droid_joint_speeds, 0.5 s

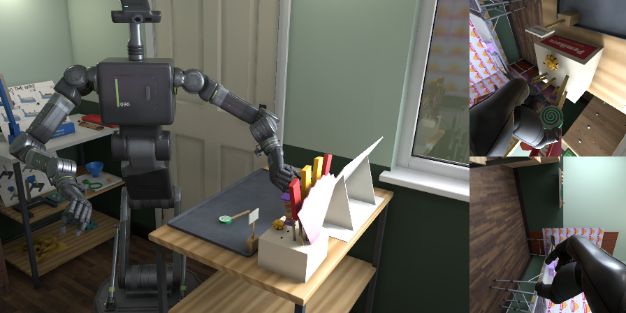R joints 38 31 -51 92 22 -36 -25, 601 -119 133, 72 -19 -67, 38 91 15, 22, tips 15 21 125, 15 73 126, 6 43 74, -10 40 66, -21 39 60. L joints 13 61 -5 101 29 -65 -53, 482 571 218, 29 84 -45, -72 51 47, 26, tips 16 -18 125, 15 -73 125, 6 -44 69, -10 -41 61, -21 -40 55. Torso joints 381. Base. Camera 1742 286 789, -94 6 -35, 6 100 2

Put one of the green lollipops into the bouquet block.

[0.00, 0.00, 0.00, 0.00, 0.00, 0.00, 0.00, 0.78, 0.000, 0.000, 0.000, 0.000, 0.000, 0.000, 0.000, 0.000, 0.000, 0.000, 0.000, 0.000, 0.000, 0.000, 0.000, 0.01, -0.02, -0.02, -0.03, -0.02, 0.02, 0.00, 0.88, 0.000, 0.000, 0.000, 0.000, 0.000, 0.000, 0.000, 0.000, 0.000, 0.000, 0.000, 0.000, 0.000, 0.000, 0.000, 0.000, 0.000, 0.000, 0.000]
